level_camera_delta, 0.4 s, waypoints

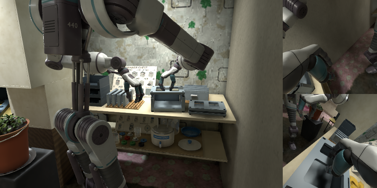R 185 354 1396, 0 100 0, -99 0 13, 26, tips 21 36 153, 30 82 154, 6 83 154. L -59 356 1158, 1 100 -1, -85 2 52, 27, tips 21 -34 153, 30 -81 154, 6 -82 154. Base. Camera 1253, -1 27 96, 100 3 0

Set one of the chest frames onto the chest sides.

R504502498500499501485t502523493i500485495m501491497 L500500500500500500501t500500500i500499500m500500500 B500500500
